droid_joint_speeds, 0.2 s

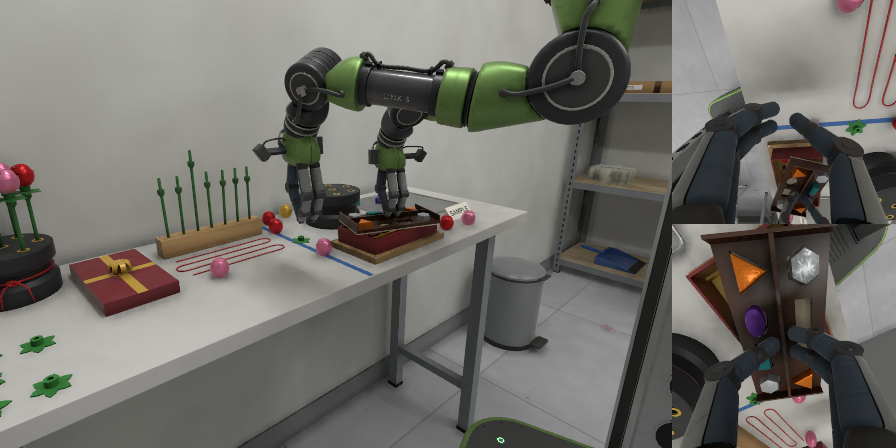R joints -40 3 87 -35 -83 -99, 429 0 79, -6 5 -100, -78 62 8, 9, tips 0 -13 144, 12 13 145, -12 13 146. L joints 7 -4 101 23 -67 141, 492 236 122, -4 2 -100, 88 -48 -4, 11, tips 0 15 145, 12 -13 146, -12 -14 147. Torso joints 777. Base. Camera 63 819 334, 50 -81 -31, -85 -52 -1

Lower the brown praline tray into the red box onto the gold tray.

[-0.01, 0.02, -0.08, -0.01, 0.05, 0.04, 0.95, 0.000, 0.028, -0.008, 0.000, -0.020, -0.007, 0.000, -0.020, -0.007, 0.00, 0.00, -0.01, 0.00, 0.00, 0.00, 0.91, 0.000, 0.000, 0.000, 0.000, 0.000, 0.000, 0.000, 0.000, 0.000, 0.000, 0.000, 0.000, 0.00]
